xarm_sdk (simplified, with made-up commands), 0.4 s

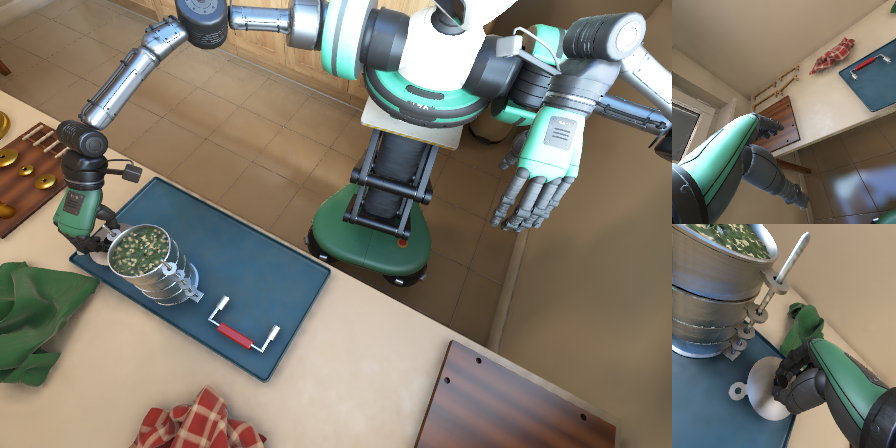R 629 -545 52, 0 1 -100, 100 -4 0, 13, tips 15 30 124, 21 58 125, 4 57 125, -12 53 122, -28 55 109. L 416 152 299, 0 0 -100, -100 0 0, 96, tips 15 12 123, 21 -106 124, 4 -106 125, -13 -107 122, -28 -104 102. Base. Camera 794 -42 710, -48 -8 -87, -30 95 7
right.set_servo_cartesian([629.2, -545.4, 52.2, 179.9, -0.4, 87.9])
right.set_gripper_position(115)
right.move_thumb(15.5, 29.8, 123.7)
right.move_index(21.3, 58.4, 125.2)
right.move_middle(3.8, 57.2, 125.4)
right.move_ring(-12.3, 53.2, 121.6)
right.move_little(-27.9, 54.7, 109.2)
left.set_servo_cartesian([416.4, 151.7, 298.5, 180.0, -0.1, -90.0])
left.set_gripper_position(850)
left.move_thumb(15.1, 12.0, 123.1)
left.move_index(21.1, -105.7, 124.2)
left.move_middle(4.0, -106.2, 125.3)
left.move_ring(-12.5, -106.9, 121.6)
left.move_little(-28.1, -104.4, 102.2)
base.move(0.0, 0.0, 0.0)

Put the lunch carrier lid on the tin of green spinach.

right.set_servo_cartesian([629.1, -545.4, 147.4, 180.1, 0.0, 77.5])
right.set_gripper_position(0)
right.move_thumb(17.3, 54.8, 114.7)
right.move_index(20.3, 43.0, 119.0)
right.move_middle(4.7, 48.5, 120.7)
right.move_ring(-12.2, 53.6, 121.5)
right.move_little(-27.7, 55.3, 109.1)
left.set_servo_cartesian([415.9, 152.2, 298.9, 180.0, -0.1, -90.0])
